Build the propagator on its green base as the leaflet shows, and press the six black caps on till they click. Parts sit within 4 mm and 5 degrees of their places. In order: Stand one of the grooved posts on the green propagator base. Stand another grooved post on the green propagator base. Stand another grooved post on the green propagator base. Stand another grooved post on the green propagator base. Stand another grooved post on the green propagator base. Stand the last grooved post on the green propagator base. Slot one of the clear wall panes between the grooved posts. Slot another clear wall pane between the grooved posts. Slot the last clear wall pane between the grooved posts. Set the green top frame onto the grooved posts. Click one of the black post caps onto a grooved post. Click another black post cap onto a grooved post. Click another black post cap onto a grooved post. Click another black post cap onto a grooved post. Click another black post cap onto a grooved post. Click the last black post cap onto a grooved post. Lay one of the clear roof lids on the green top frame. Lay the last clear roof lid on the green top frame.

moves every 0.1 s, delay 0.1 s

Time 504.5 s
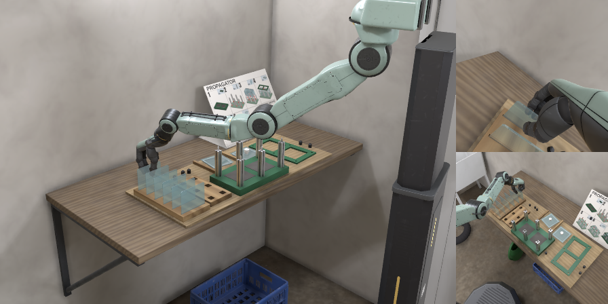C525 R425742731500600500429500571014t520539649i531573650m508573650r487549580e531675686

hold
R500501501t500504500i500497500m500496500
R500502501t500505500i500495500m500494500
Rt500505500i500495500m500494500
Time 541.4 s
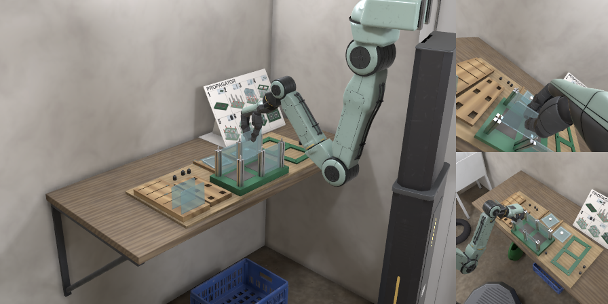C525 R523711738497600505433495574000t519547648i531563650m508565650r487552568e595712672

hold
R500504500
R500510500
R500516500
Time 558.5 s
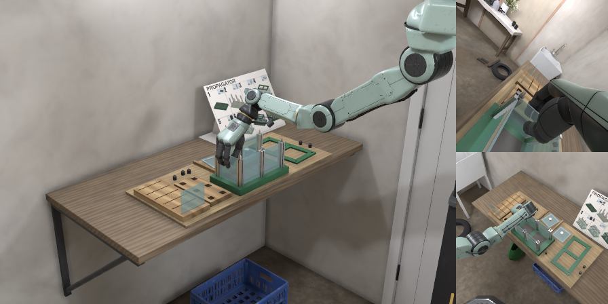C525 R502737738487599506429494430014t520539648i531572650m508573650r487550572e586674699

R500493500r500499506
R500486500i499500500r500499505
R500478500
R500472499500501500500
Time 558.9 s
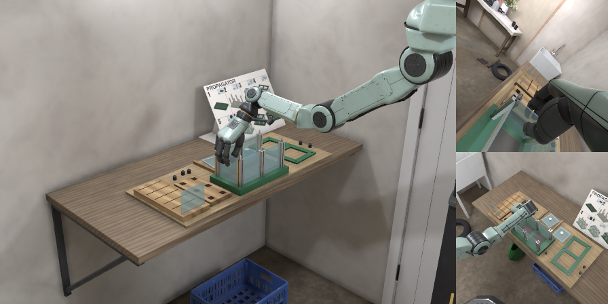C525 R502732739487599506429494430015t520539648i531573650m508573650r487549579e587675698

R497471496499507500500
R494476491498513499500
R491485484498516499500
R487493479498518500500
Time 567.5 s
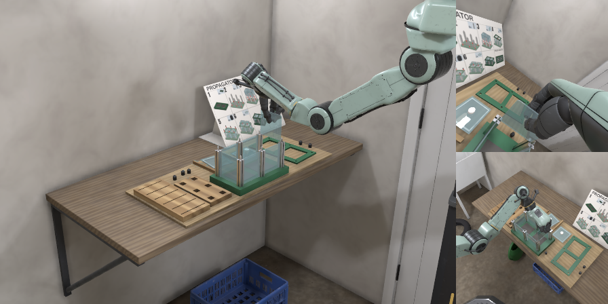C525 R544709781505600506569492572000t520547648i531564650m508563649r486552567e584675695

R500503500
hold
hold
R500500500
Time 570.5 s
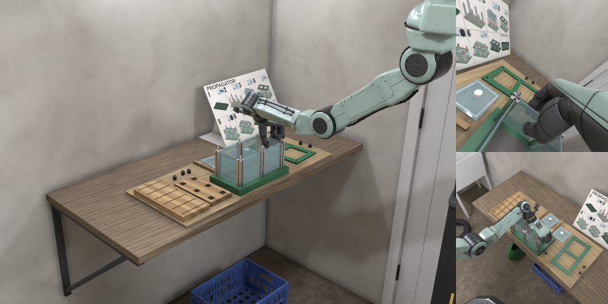C525 R544736781505600506569492572015t520539648i531573650m508573650r487550576e586678693

R500487500
R500483500
R500480500
R500477500
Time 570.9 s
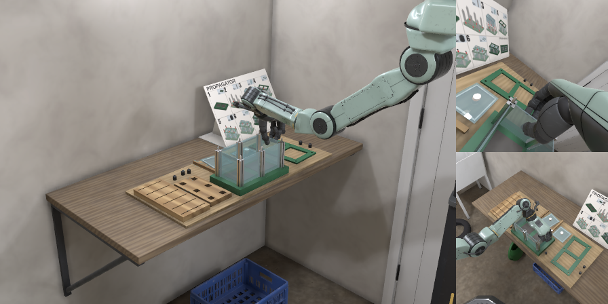C525 R544729781505600507569492572015t520539648i531573650m508573650r487548579e586678693

R500479500
R500482500
R500486500
R500489500
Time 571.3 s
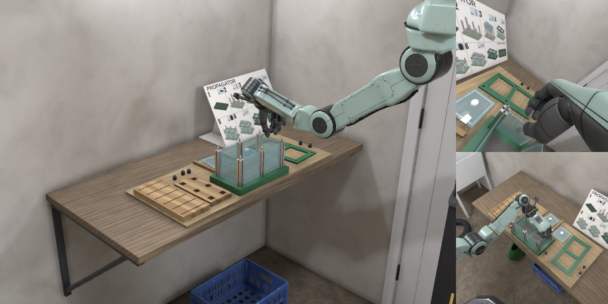C525 R544721781505600506569492572015t520539648i531573650m508573650r487548579e585677694

R500494500
hold
hold
hold
B508500500
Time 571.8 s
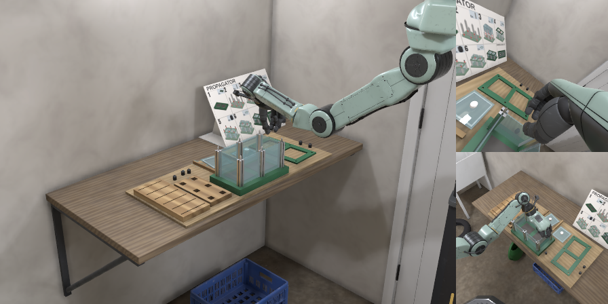C525 R544719781505600506569492572015t520539648i531573650m508573650r487548579e585677694

B521500500
B534500500
B543500500
B548500500
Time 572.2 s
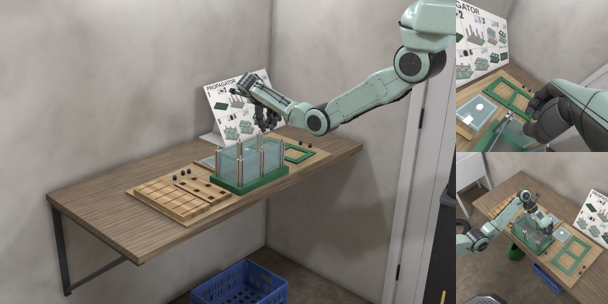C525 R536719786504600507569492572015t520539648i531573650m508573650r487548579e574677701

B545500500
B538500500
B526500500
B512500500
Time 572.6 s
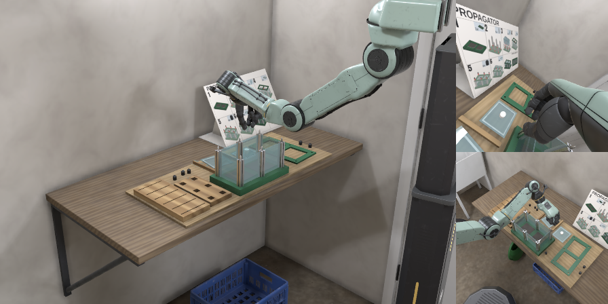C525 R520720795505600506569492572015t520539648i531573650m508573650r487548579e561677708

hold
hold
hold
hold
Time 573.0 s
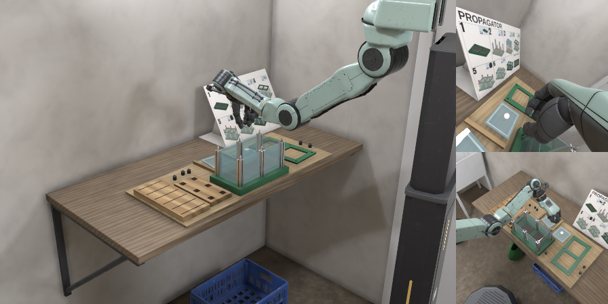C525 R518719796505600506569492572015t520539648i531573650m508573650r487548579e559677709

hold
Ri500502501
Rt499490502i499514503m499494496
Rt499472503i497531503m498479474
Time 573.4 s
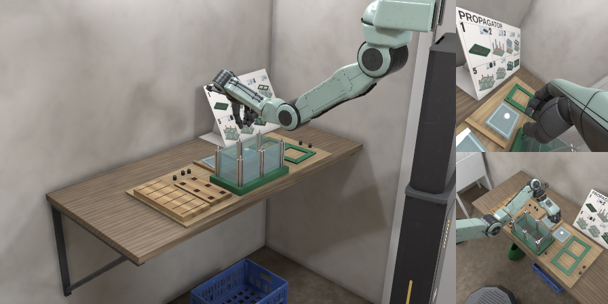C525 R518720797505600506569492572017t520538648i531575651m508573649r487548579e559677709

Rt500458501i494540500m499481455
Rt501465498i490534496m500491456
Rt501476496i493519495m501500471
Ri495508497m501500486
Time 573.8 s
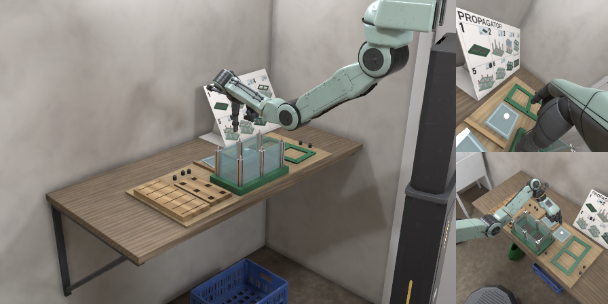C525 R518719797505600506569492572072t520495650i522619650m507553599r487548579e559677709

hold
hold
Rm500500499
R501501502500499500500t499507501i500496501
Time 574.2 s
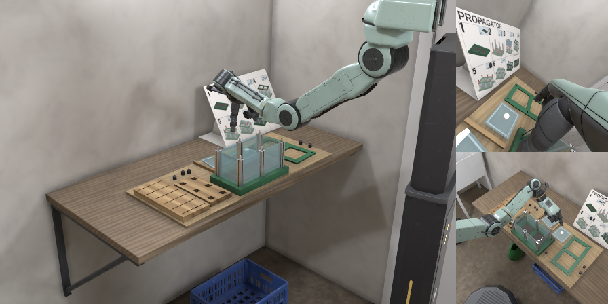C525 R518719796505600506569492572082t520487648i519625648m508552590r487548579e559677709

R503503505500496500500t499511501i500493502
R506505508500492500500t500512501i500491501
R508508512499489500500t500511500i500490500
R510511515499486500500t500510500i500490500
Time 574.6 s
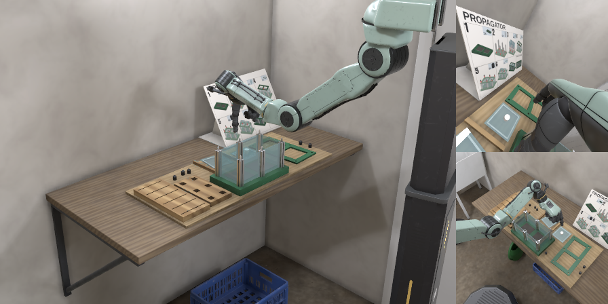C525 R519721799505600506563492577065t520500649i520615650m508552590r487548579e562680709

R512513518499483500500t500509499i500491500
R514514519500482500500t500509494i500490498
R515514519500482501500t501511487i500490492
R516515519499481501500t501509485i501490487
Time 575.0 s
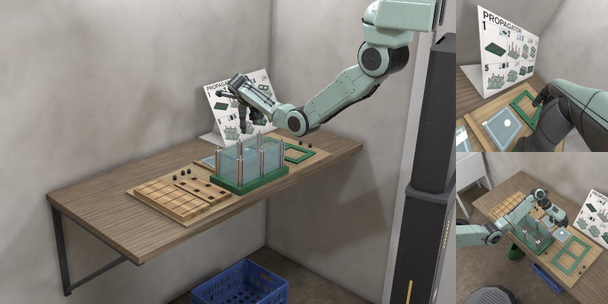C525 R525727807504600506541493591044t520514645i520601649m508552590r487548579e570685710

R517514519499480500500t501506487i502491484
R518515517500481500500t501506492i502492489
R519515516500481501500t501508496i501497494
R520515515499481501500t501504499i501497499
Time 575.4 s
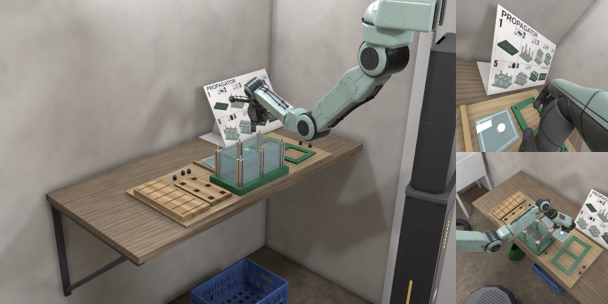C525 R531733814503600505517495598029t521523630i522589632m508552590r487548579e577688711

R521515514499481501500i500496500
R522516512500481501500i500496500
R522515510500481500500t500501500i500498500
R522514509499481500500t500502499i500498499
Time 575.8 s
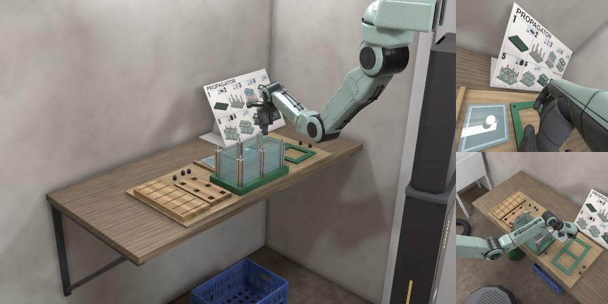C525 R541740821501600504484497599022t522527629i522584630m508552590r487548579e589691713

R523515508499481501500t500500499i500499500
R524515507499481501500t500501500i500501500
R525515506499481501500i500501500
R523514506499482501500
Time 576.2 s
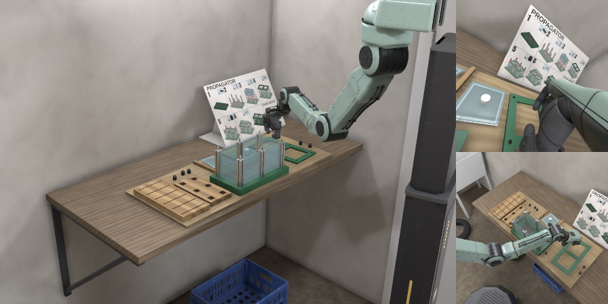C525 R551747824501600502455498589021t522528628i523584630m508552590r487548579e597690717

R520515505499483500500
R517516504499485500500
R513516502499487500500
R508514501500489500500
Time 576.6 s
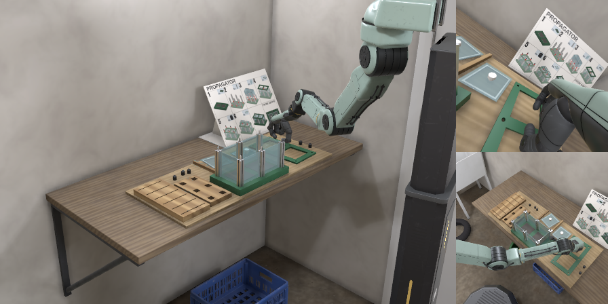C525 R560754826500600501435500576020t522529629i523584630m508552590r487548579e601686724

R504512501500491500500
R502511500499493500500
R501508500
R500506499500499500500
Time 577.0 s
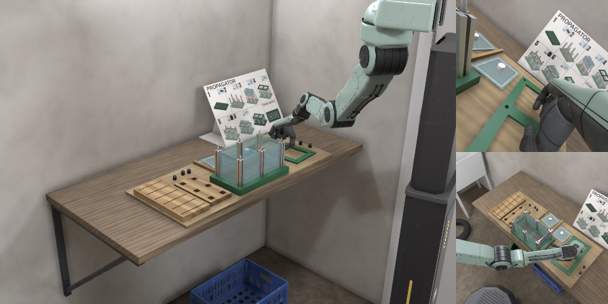C525 R562759827500600500425500567020t522529629i523584630m508552590r487548579e602682728

hold
R500499500
hold
hold
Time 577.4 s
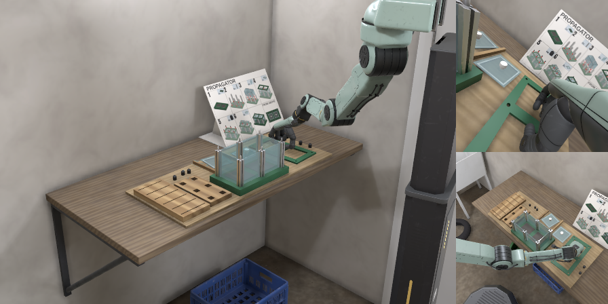C525 R562760827500600500425500566020t522529629i523584630m508552590r487548579e602682728

R501503500
R501505500
R500505500
R500505499
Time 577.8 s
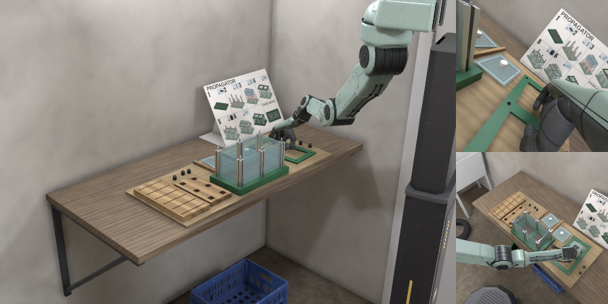C525 R562761827500600500425500566020t522529629i523584630m508552590r487548579e602681729

R500506499
R500508499t500502500i500499500
R500506500t500505500i500495500
R500504500
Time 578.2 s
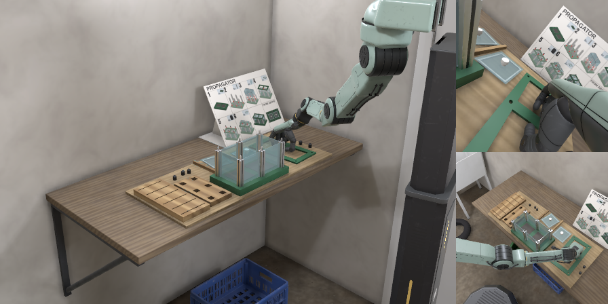C525 R562764826500600500425500566020t522529629i523584630m508552590r487548579e602680730

R500502500i501496501
Ri501496501
Rt500501500i501496501
Rt500502500i500495500
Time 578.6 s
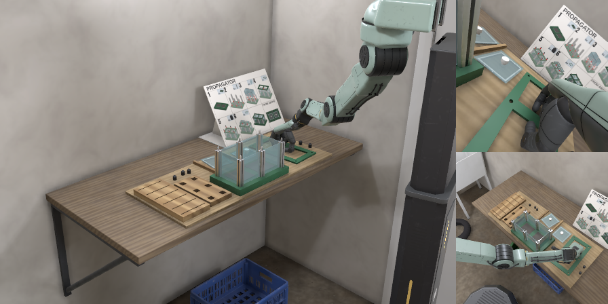C525 R562765827500600500425500567012t522534629i524578630m508552590r487548579e602679730

Rt500503500i500495500
Rt500498500i500495500
Rt500501499i500498499
Rt501507497i501494497m500500497r500501497
Rt501513495i502490495m500500496r500500496
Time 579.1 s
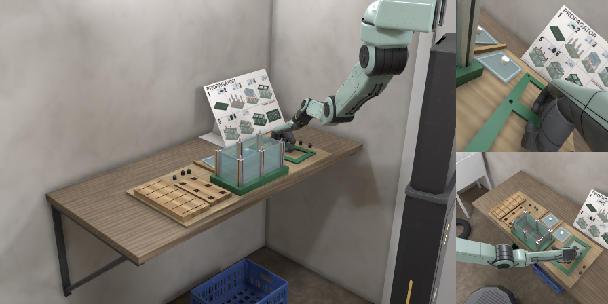C525 R562765827500600500425500567009t522535629i524574630m508552589r487548579e602679730

Rt501512495m500500496
Rt501513495i502488495m500500496r500500497
Rm500500496r500500497
Rm500500496r500500497
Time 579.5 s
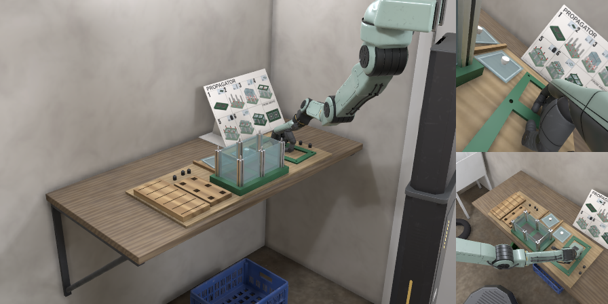C525 R562765827500600500425500566008t522536628i524574630m508552584r487549574e602679730

R500496499m500500496r500501497e500495500
R500488499m500500496r500501497e500487500
R500479501e500481500
R500474500m500501497r500501497e501481498
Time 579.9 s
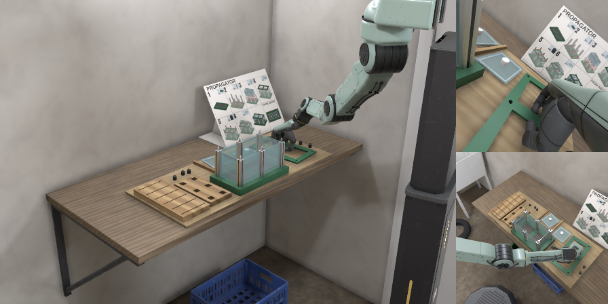C525 R562761826500600500425500566008t522536629i524574630m508553578r487549570e602675730

R500475500e501481498
R500480500t501514494i502487494r500501498e500480500
R500489500e500481502
Re500490502
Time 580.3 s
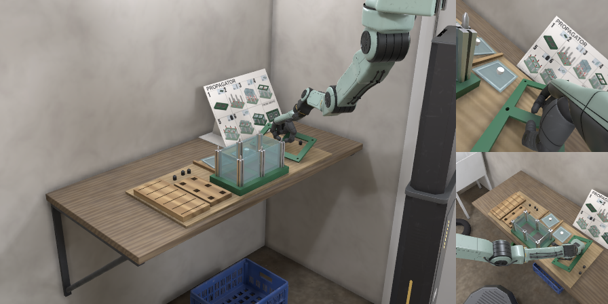C525 R562752826500600500425500566008t522536629i524574631m508554576r487551568e602666730

hold
hold
hold
hold
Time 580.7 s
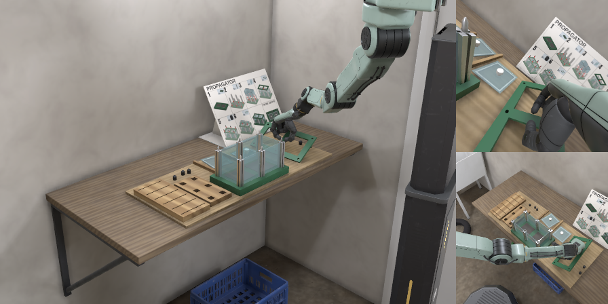C525 R562752827500600500425500566008t522536629i524573631m508554576r487551567e602666730

R500492499500497500500
R500485499500494500500
R499478498500491500500
R498473496499488500500
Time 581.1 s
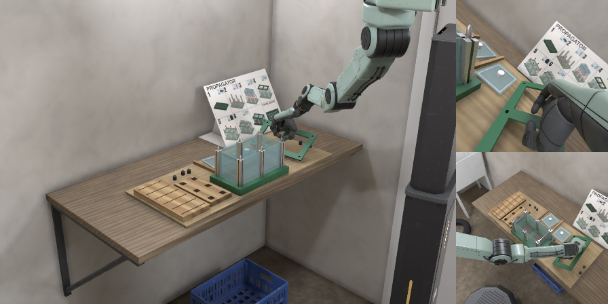C525 R562749826500600500422500563008t522536629i524573631m508554576r487551567e603667730

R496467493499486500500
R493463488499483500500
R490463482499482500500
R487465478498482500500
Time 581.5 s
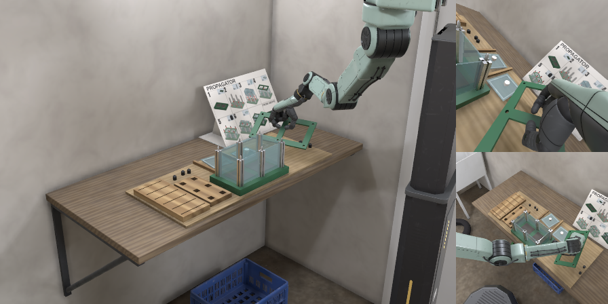C525 R560733822500600500409500542008t522536629i524573631m508554576r487551567e603667729

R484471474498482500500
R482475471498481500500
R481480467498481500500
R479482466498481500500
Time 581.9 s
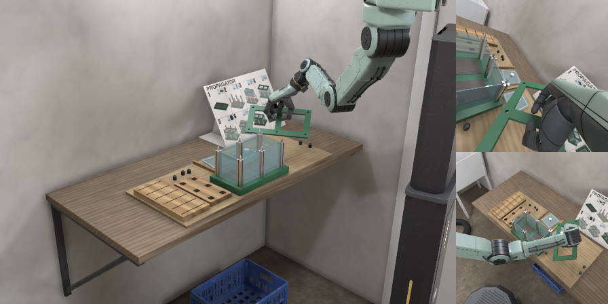C525 R553721811501600499401501516008t522536629i524573631m508554576r487551567e600669727

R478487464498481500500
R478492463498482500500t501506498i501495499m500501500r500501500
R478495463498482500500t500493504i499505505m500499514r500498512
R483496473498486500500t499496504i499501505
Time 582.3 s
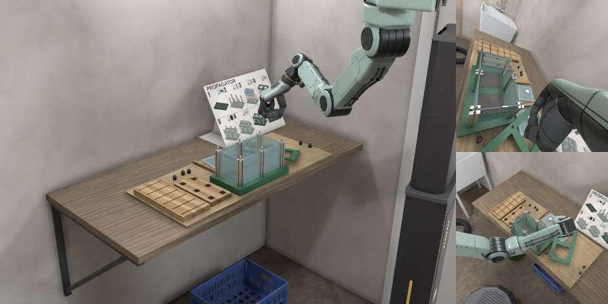C525 R545716797501600499400501491000t523548625i526563626m508554576r487551567e597671724

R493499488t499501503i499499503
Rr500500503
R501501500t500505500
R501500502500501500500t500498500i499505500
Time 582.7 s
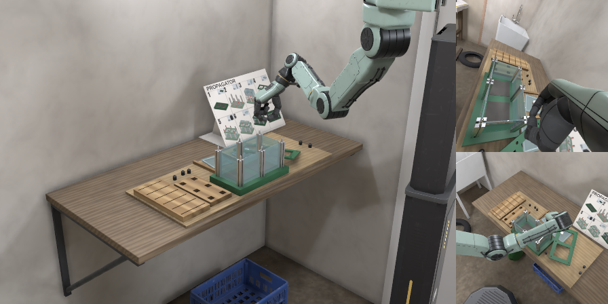C525 R541715790501600498402501479000t522547629i525563631m508552590r487549580e594672722

R500500505500503500500t500493500i499509500
R501500511498506500500t500490500i498511500
R503502517497509500500t500489500i498511500
R504502523497512501500t500489500i499511499
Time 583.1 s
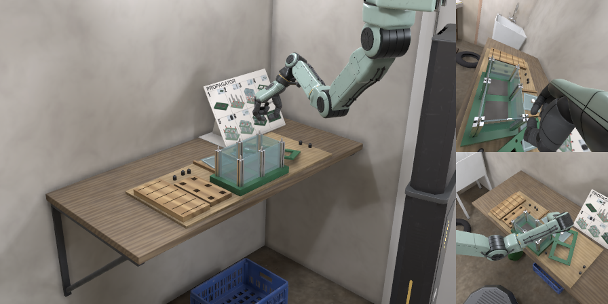C525 R541715793501600496401501484002t522541629i524572631m508552590r487549580e594671724

R504503527496514501500t500491501i499508499
R504503530495516501500t500495500
R505503530496517501500
R504505527497515501500
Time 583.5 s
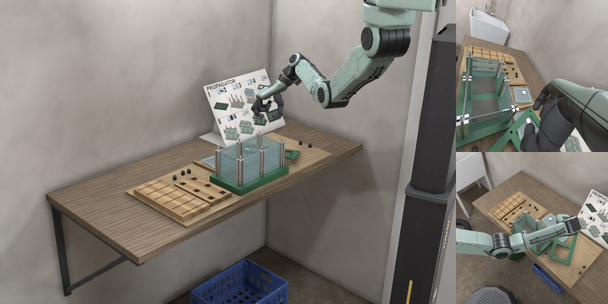C525 R543716806498599488400499508020t522529629i523583630m508552590r487549580e596662733

R504508522497513501500
R503510517497512501500
R501511511498509500500
R500511506499507500500
